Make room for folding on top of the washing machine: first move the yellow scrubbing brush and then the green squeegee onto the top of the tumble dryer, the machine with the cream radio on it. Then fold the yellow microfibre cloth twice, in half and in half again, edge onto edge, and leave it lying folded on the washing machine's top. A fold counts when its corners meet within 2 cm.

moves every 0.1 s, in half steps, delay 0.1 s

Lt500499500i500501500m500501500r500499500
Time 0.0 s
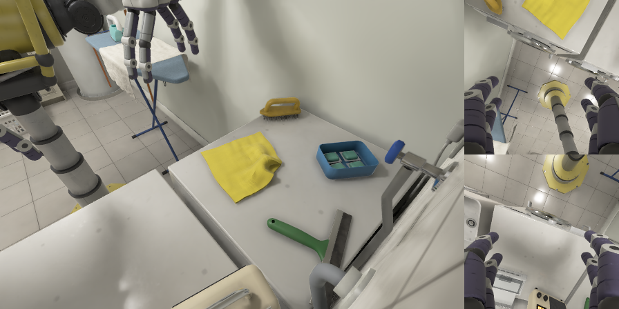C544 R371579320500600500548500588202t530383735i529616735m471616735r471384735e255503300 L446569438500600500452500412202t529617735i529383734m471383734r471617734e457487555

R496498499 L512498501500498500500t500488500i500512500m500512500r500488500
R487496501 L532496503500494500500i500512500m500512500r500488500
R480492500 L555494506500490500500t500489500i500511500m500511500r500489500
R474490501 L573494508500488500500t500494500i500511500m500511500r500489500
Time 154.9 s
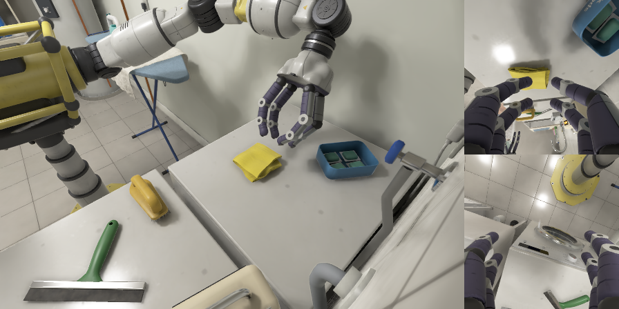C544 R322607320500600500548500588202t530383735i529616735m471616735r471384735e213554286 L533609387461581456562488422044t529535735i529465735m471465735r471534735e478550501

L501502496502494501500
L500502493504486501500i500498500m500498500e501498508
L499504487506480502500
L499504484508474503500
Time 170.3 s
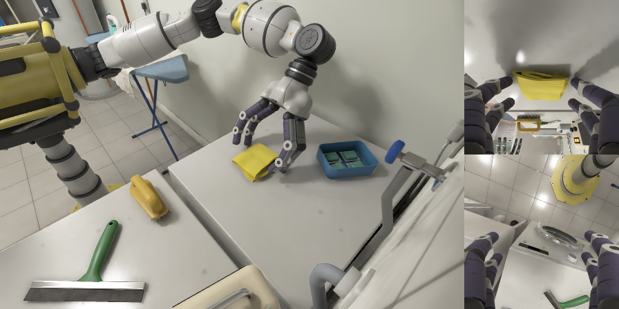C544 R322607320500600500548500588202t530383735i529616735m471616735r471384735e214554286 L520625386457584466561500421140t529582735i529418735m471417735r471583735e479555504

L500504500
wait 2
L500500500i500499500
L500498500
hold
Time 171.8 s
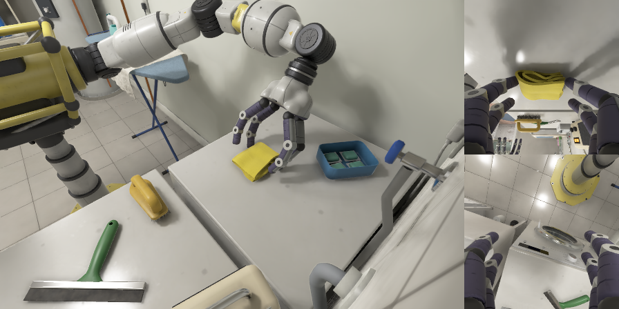C544 R322607320500600500548500588202t530383735i529616735m471616735r471384735e214554286 L520625386457584467561500421107t529568735i529436735m471417735r471583735e479555504

Li500497498
Li500492499
Li500492500
Li500496501
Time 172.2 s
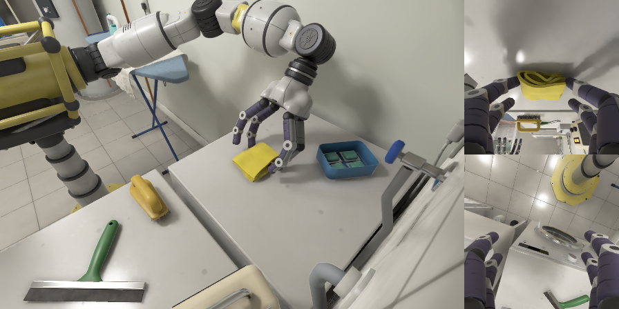C544 R322607320500600500548500588202t530383735i529616735m471616735r471384735e214554286 L520625386457584466561500421106t529568735i529436734m471417735r471583735e479555504

hold
hold
Lt500516500i500486500
hold
Lt500515500i500486500
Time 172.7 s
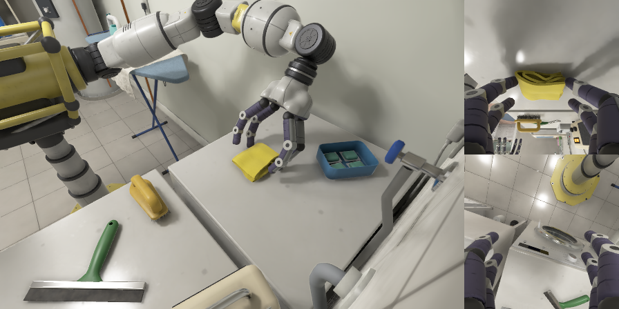C544 R322607320500600500548500588202t530383735i529616735m471616735r471384735e214554286 L520625386457584466561500421115t529570735i529430735m471417735r471583735e479555504

Li500487499
Li500494500
Li500498500
hold
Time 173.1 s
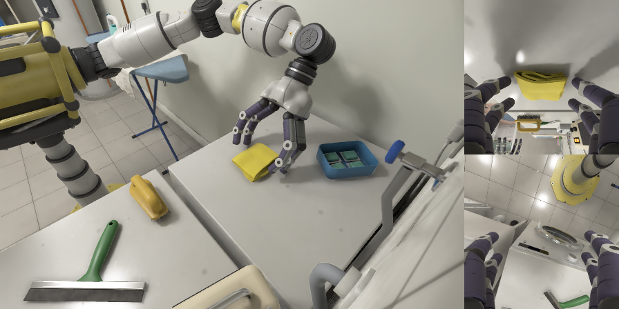C544 R322607320500600500548500588202t530383735i529616735m471616735r471384735e214554286 L520625386457584466561500421147t529585735i529413735m471417735r471583735e479555504

hold
hold
L502480501t500510500i500491500m500487500r500513500
L502460501
L500444503
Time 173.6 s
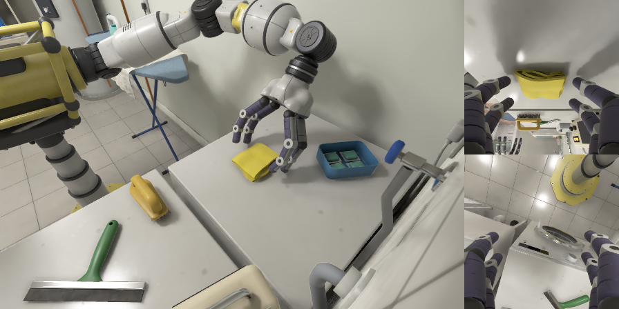C544 R322607320500600500548500588202t530383735i529616735m471616735r471384735e213554286 L520623386457584466562500421155t529590735i529410735m471411735r471589735e479554504

L499442504
L498446506506500492500
L494452508509500484500
L490448510515500476500e481454509
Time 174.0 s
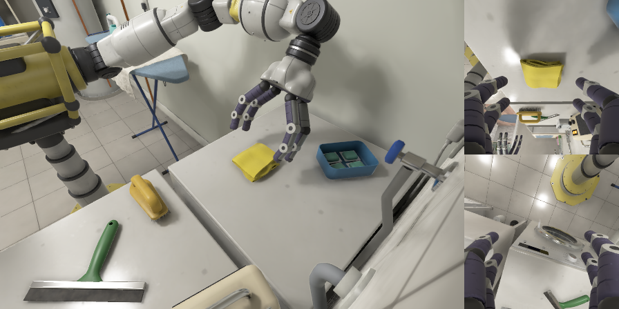C544 R322607320500600500548500588202t530383735i529616735m471616735r471384735e213554286 L520611387461586468562499421165t529595735i529405735m471405735r471595735e477549503

L491450513518500471500
L489456512518500471500
L489462512516500475500
L494472508511502481500
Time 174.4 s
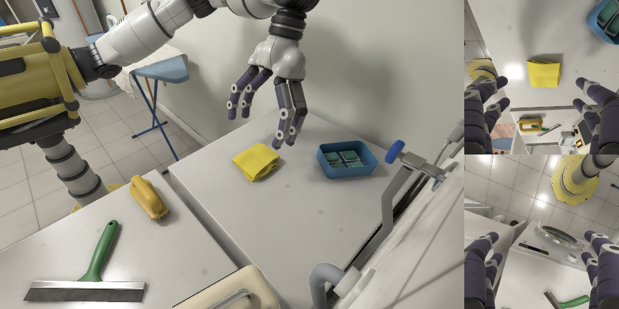C544 R322607320500600500548500588202t530383735i529616735m471616735r471384735e214554286 L518601390480596478562495422165t529595735i529405735m471405735r471595735e473538506

L496484505507502490500
hold
L499498502501500498500
L500500500
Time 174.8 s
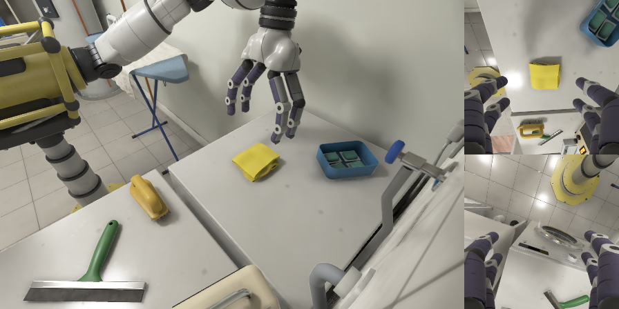C544 R322607320500600500548500588202t530383735i529616735m471616735r471384735e214554286 L518598392487598483561494421165t529595735i529405735m471405735r471595735e470533507

R500500500
hold
hold
hold
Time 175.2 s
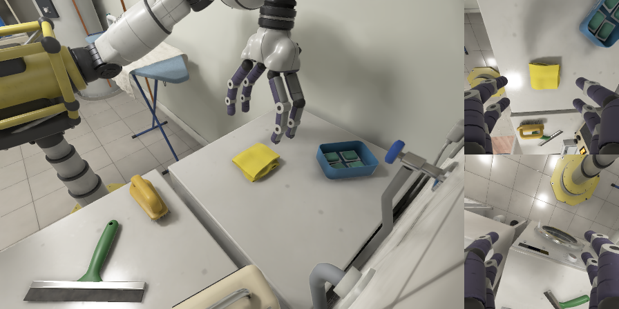C544 R322607320500600500548500588202t530383735i529616735m471616735r471384735e214554286 L518598392487598483561494421165t529595735i529405735m471405735r471595735e470532507

hold
hold
hold
hold
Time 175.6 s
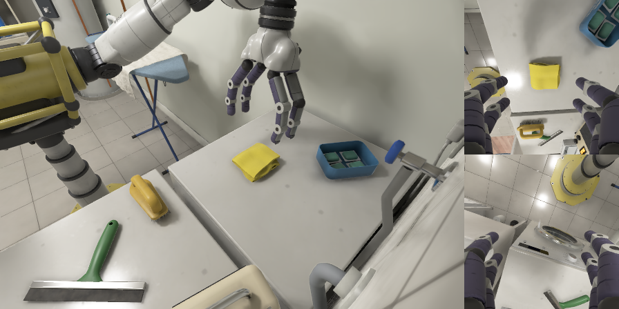C544 R322607320500600500548500588202t530383735i529616735m471616735r471384735e214554286 L518598392487598483561494421165t529595735i529405735m471405735r471595735e470532507

hold
hold
hold
hold
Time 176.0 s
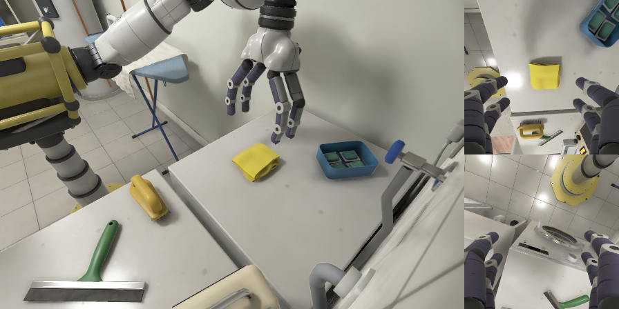C544 R322607320500600500548500588202t530383735i529616735m471616735r471384735e214554286 L518598392487598483561494421165t529595735i529405735m471405735r471595735e470532507

done
